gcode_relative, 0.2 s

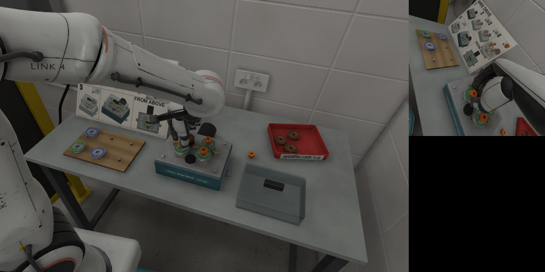R 491 -142 133, 0 -1 -100, 86 51 0, 29, tips 21 41 177, 33 91 178, 9 92 178, -14 57 94, -30 55 85. Base. Camera -70 -294 699, 72 10 -68, 18 -98 4

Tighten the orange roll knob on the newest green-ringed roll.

G91 G1 X0.0 Y0.0 Z0.0 A0.1 B-0.1 C22.1 S28.8
